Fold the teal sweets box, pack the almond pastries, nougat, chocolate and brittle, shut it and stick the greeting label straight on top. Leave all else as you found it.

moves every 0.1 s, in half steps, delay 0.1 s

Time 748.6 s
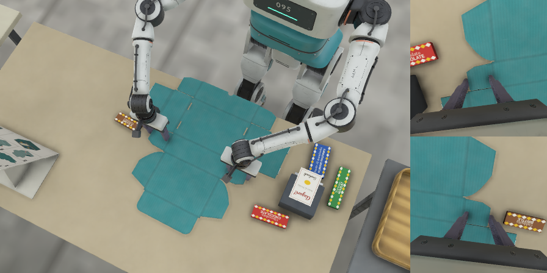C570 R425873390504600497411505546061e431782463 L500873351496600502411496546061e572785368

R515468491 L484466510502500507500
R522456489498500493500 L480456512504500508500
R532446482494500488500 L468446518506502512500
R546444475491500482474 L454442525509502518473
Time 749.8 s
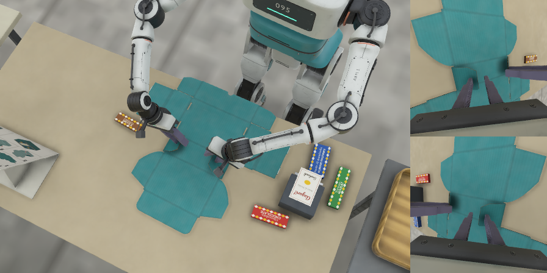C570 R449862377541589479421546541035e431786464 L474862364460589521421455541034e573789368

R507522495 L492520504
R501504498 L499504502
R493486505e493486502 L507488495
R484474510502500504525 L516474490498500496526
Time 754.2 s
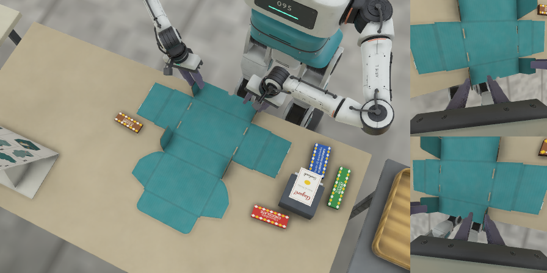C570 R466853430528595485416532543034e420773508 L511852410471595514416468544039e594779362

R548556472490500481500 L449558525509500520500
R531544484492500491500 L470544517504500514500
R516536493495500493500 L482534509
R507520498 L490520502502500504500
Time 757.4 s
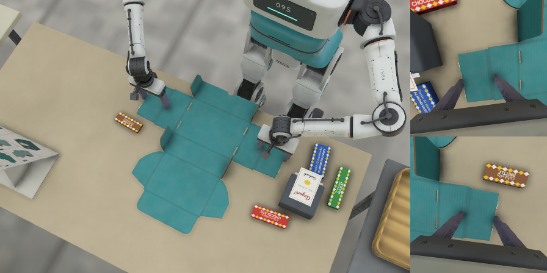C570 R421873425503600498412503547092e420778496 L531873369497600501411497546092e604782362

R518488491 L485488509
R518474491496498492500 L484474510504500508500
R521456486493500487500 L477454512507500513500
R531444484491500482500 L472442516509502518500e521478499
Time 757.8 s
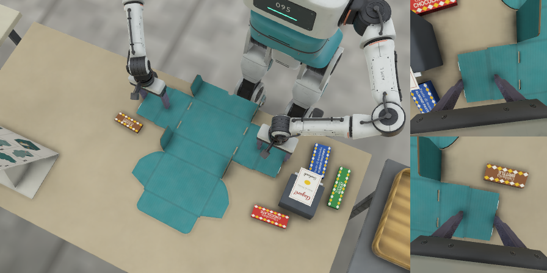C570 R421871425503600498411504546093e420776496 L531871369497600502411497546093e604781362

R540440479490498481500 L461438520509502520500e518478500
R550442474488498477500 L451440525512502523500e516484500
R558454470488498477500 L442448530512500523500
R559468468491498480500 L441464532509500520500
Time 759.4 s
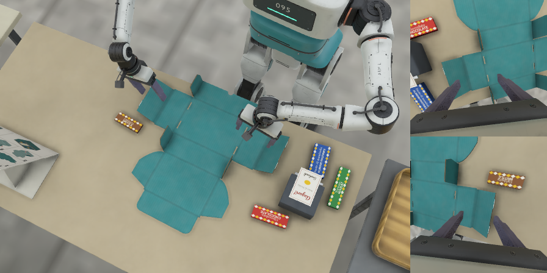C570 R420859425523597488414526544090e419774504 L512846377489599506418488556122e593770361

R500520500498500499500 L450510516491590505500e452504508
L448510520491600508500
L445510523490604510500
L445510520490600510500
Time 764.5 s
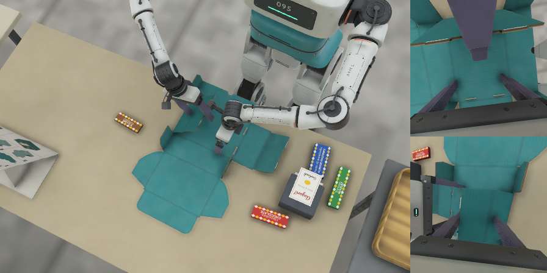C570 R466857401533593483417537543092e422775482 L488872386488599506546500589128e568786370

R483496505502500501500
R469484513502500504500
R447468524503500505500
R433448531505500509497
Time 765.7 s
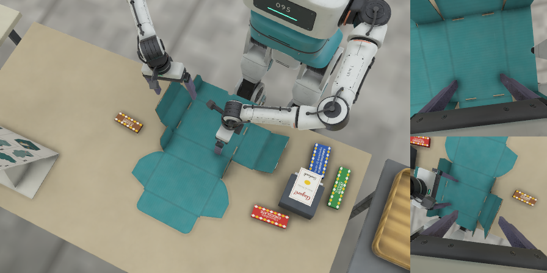C570 R448828409513599493403514519128e421760487 L489872386488599506546500589128e568786369

R536506475488402506500 L504410498502494501500e513450487
R531516474488406506500 L511418493501484498500e517458488
R524536481486422504500 L529444487505464497500e530466486
R514560489489442501500 L546470481508442496500e545480483
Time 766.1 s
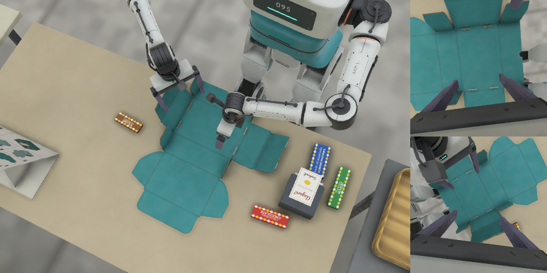C570 R455829404513599494414508449128e423762479 L490854385487599506541500591111e571776367

R507580495491460498500 L563486474511420493500e562492481
R500592497493472496500 L572490468513404493500e575492481
R496598499491476495500 L578492468513396493500
R497596500491478495500e499542507 L578492468515396491500
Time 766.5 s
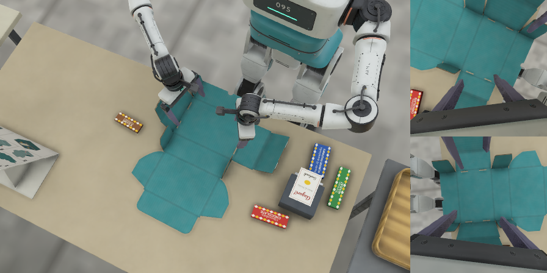C570 R457846402516598492437504422128e423770478 L503849380487599506484492598090e585772363

R496590502493480496500 L575492468513404493500
R497586500493480496500 L572500471512414494500
R497570500494486498500 L571518473513438500500
R498550499496494499500 L570536474514462509500
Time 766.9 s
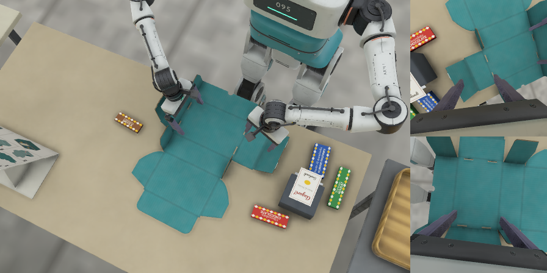C570 R456866403521597490451501413128e423779479 L519848373486599506422485561090e602771361

R500538500 L556554481511482512500
R500530500 L537562489507496511500
R500530503 L518556494505500507500
L504544495502500504500
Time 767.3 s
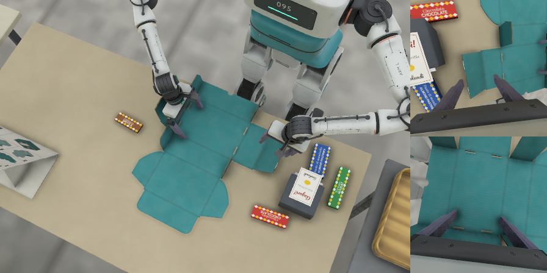C570 R456872402522597488454500411128e424783479 L532858369477597511414475545090e620778364

R500530503 L498524496
L497508497
hold
hold
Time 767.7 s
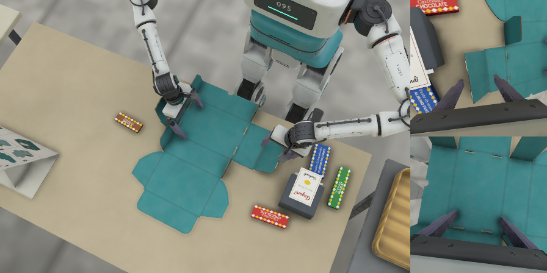C570 R456872402522597489454500411128e424783479 L532864369475596512415473544090e621780365

hold
R500530503500500500500
L498502496
L497502495
L495502496503500500500
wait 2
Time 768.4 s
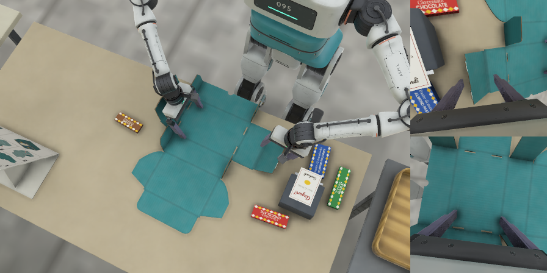C570 R456872402521597489454500411128e424783479 L532864368475596512415473544090e621781365

L484500507503500505500e498496499
L466496516507500513500
L450494524507500516500
L440498529507500513500
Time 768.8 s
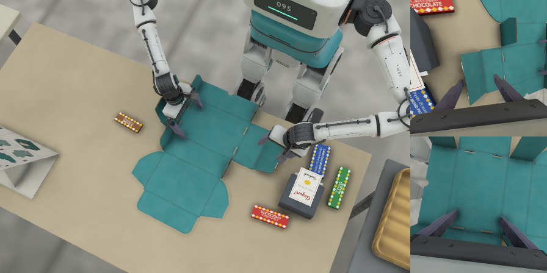C570 R456872402521597489454500411128e424783479 L529863370471594515416467543090e620781365

L435514532503500505500
R502530501 L443530526500500497500
L459530518
L473520511498500499500
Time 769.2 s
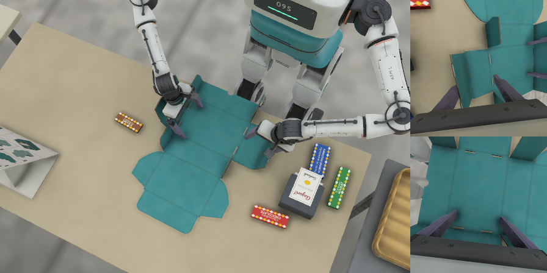C570 R456872402521597489454500411128e424783479 L517865377467593517417463543090e611784363

L483510505
L487500503
L487484503505500507500
L486468504507500513500e518486500
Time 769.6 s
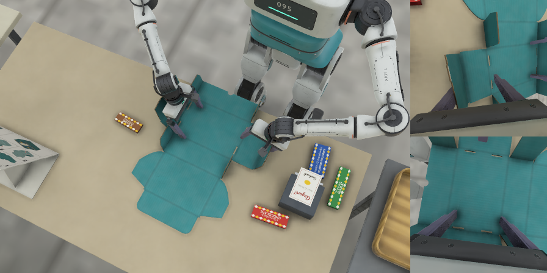C570 R456872402521597489454500411128e424783478 L514868378469594516417466543091e607786363

L477452509507500516500e518484500
L463442517507502513500
L446444525506502512500
L438456529
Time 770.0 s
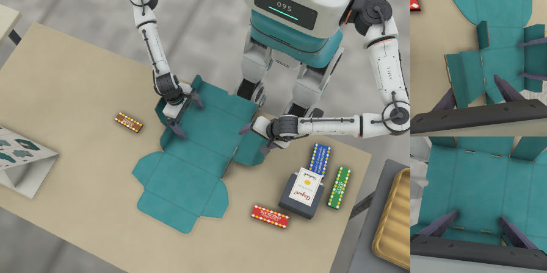C570 R456872402521597489454500411128e424783478 L511859379463591519419458542091e609782363

L432474533500500500500
L428492534498500493500
L428506534498500493500e409492504
Re501504498 L434518531498500493500
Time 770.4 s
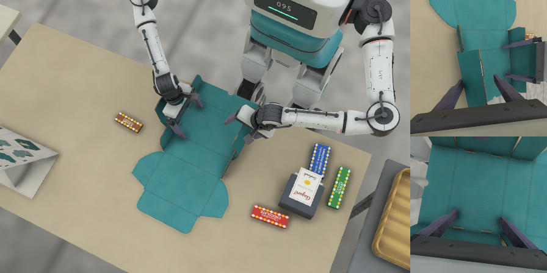C570 R456872402521597489454500411128e424783478 L498852387463591519419458542090e596781362

L448526522497500495500
L466524513
L494510498498500499500
L520490485498500496500
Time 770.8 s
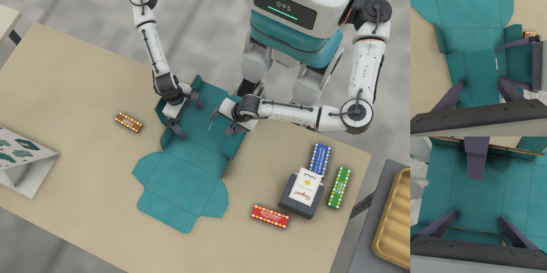C570 R456872402521597489454500411128e424782478 L486856392467593517417463543091e581781364

L547470471498500493500
L560448464496500489500
L560422464493500484500
L554404469491502480538
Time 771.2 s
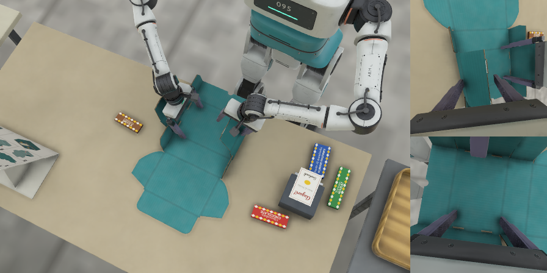C570 R456872402521597489454500411128e424782478 L495849388472595514416469543090e587776362

L545410480488508480500
L535428492488516483500e491442505
L525458510487536487500e488458506
L521486528486558489500
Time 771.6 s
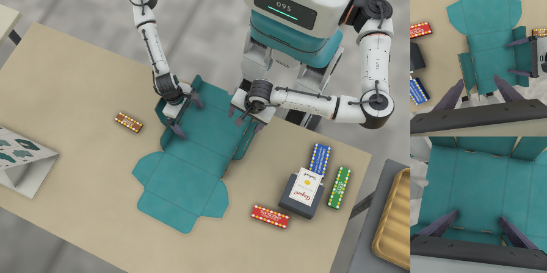C570 R456872402521597489454500411128e424782478 L506830384485599507415484551098e588763362

L520504545485578490500
L521510556482594493500
L522514559482600493500e474492507
L519518556482598493500e470490509
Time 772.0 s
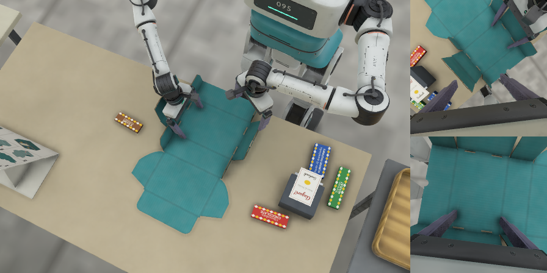C570 R456872402521597489454500411128e424782478 L511829394494600500456497590128e584760363

L516532544484584495500e470500509
L513552534487568494500
L508574519493550496500
L504590508495534496500
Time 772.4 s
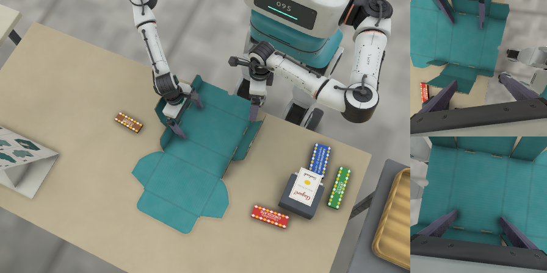C570 R456872402521597489454500411128e424782478 L515836404495599490520511597128e577760365

L503594503497524497500
L503588500497520500500
L503568500498516499500
L500546500498512499500
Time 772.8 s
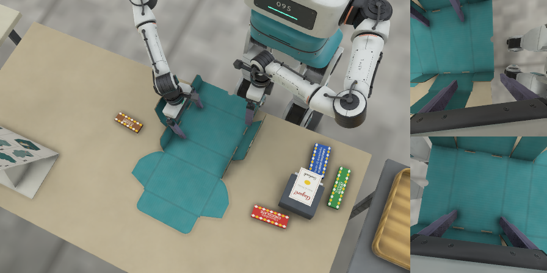C570 R456872402521597489454500411128e424782478 L516855406494599488541514590128e575771365

L498524499
hold
hold
hold
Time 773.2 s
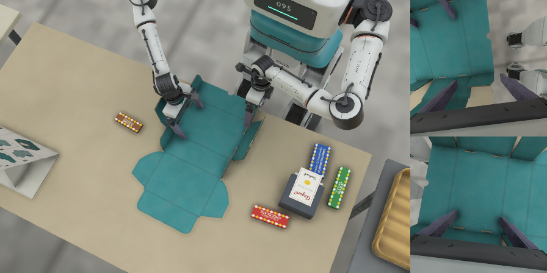C570 R456872402521597489454500411128e424782478 L516861406494599487546514588128e574774366

L490500484
L483498470e504490498
L482486468e504482498
L482472468
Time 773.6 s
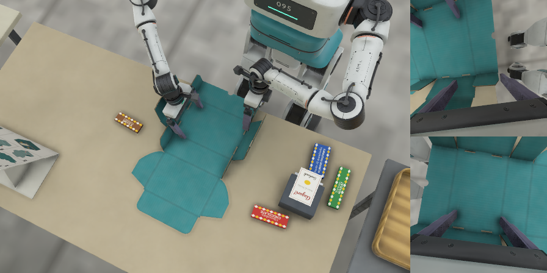C570 R456872402521597489454500411128e424782478 L514861402494599487545514588128e574773365

L478460461499500502500
L474456450495498503500
L470462442
L467472437495500503500
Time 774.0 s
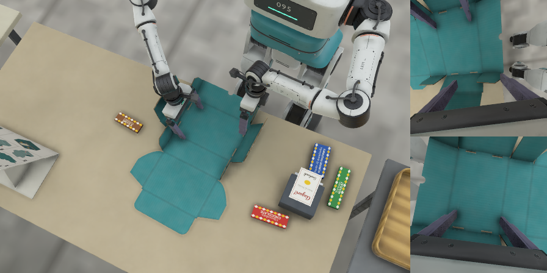C570 R456872402521597488452500412128e424782478 L511852395493599487545515588128e576768365

L470486442
L475496454
L483494483
L489490514
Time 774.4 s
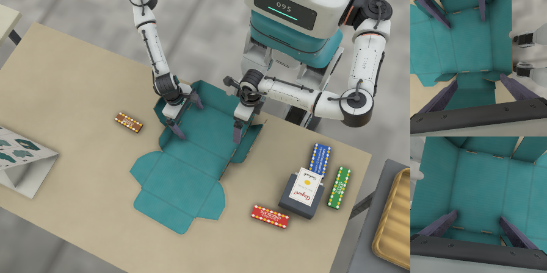C570 R456872402521597488452500412128e424783478 L506848386493599487545515588128e577766364

L485490544496500505500e474486510
L478498565499500507500
L467520584503500513500
L456542598507500516500
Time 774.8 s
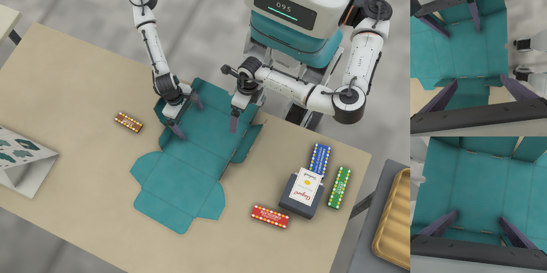C570 R456872402521597488452500412128e424782478 L502846397488598485544518588128e572764366

L447552596507500516500
L443554585506500518500
L438556566505500517500
L438554548503500515500e454540535
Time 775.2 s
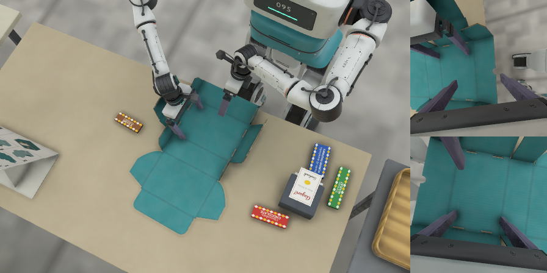C570 R456872402521597488452500412128e424782478 L491857418476596490542520589128e560774372

L451544532501500511500
L466530519502500507500
L481516508502500504500
hold
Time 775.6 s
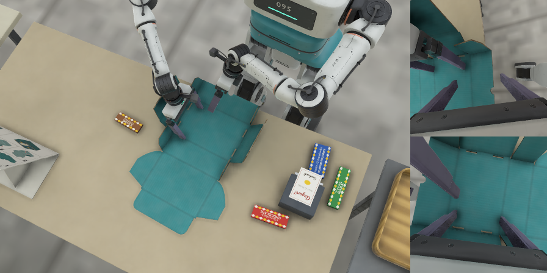C570 R456872402521597488452500412128e424782478 L481865424469595490540522589128e552781378

hold
hold
L494504482500502500500
L488504470499506502500
L487492466492502504500
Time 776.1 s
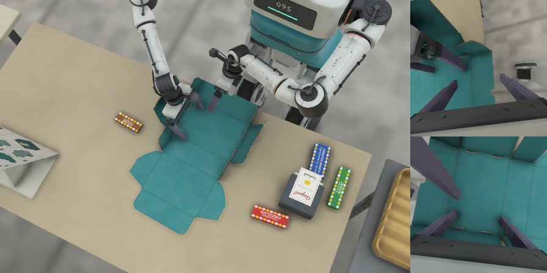C570 R456872402521597488452500412128e424782478 L481866423468594491540522589128e553781378

L487476469487498507500
L484460466484496510500
L478452454485494509500
L470472445498498499500
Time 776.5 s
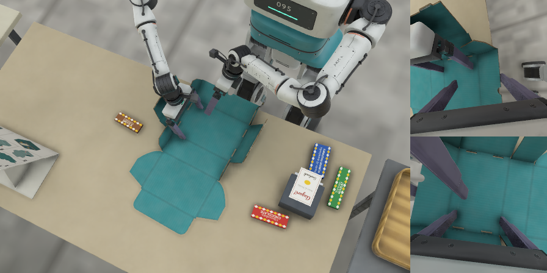C570 R456872402522597488452500412128e424782478 L479861418464592484540531586128e553778377

L467498442513502490500
L469526446524504486500
L471546456527506486500
L477550468524506486500
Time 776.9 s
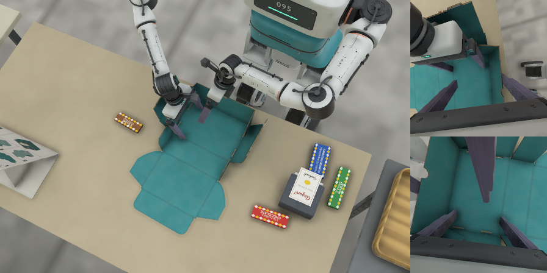C570 R456872402521597488452500412128e424782478 L473859409469595493543520588128e556777375

L483552476519504490500
L488548483513504493500e493526512
R502528507 L492544488507502495500
R499514507 L495538491
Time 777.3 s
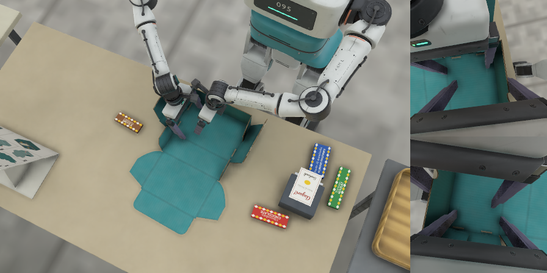C570 R456872402521597488452500412128e424782478 L470869404478597510548502587128e555785377

R498496506500498500500 L497532495499498502500
R491472498503500500500 L498524496
R481450479503502500500
R467460458505500497500
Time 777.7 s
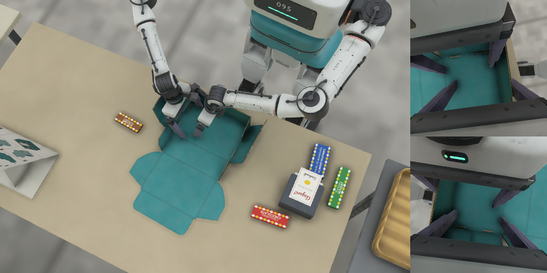C570 R455869402521597489452501412128e424781478 L469872403478597510548502588128e554787378

R454478439509498495500
R452490432511498493500
R452492432512496494500
R448496453515498504500
